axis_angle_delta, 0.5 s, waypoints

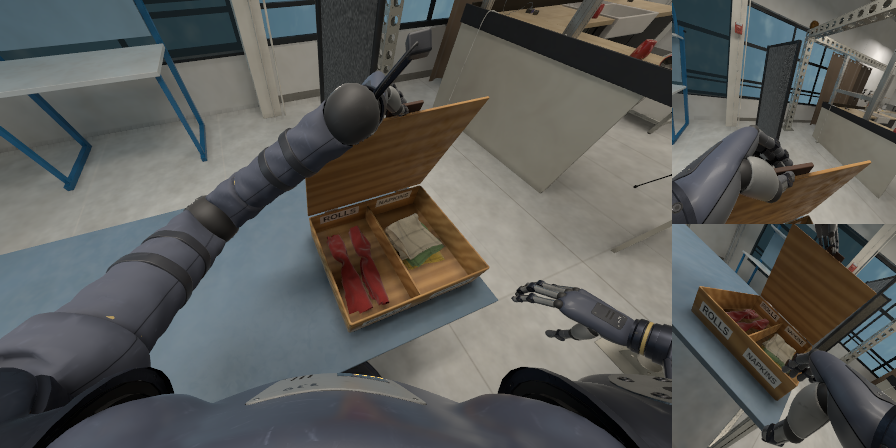R 251 -453 183, 20 16 -97, 78 57 26, 79, tips 15 0 124, 21 94 125, 4 94 125, -12 94 122, -28 95 107. L 586 -134 483, 40 -71 -58, -92 -32 -23, 4, tips 16 -38 123, 21 -57 125, 4 -57 124, -13 -57 122, -27 -56 109. Base. Head 0 54. Camera 122 0 716, 58 0 -81, 0 -100 0

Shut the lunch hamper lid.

right position: 0.1 -0.1 0.0; gripper: 7.9; thumb: 0.0 0.0 0.0; index: 0.0 -0.1 0.0; middle: 0.0 0.0 0.0; ring: 0.0 0.1 0.0; little: 0.0 0.0 0.0
left position: -5.1 -2.3 -2.1; rotation: 0.42 -0.87 -0.27 7.9; gripper: 0.0; thumb: 0.1 -1.3 -0.5; index: -0.1 0.6 -0.2; middle: 0.0 0.2 -0.1; ring: 0.1 0.3 -0.1; little: 0.0 0.0 0.0
base: 0.0 0.0 0.0
head: -0.1 0.0
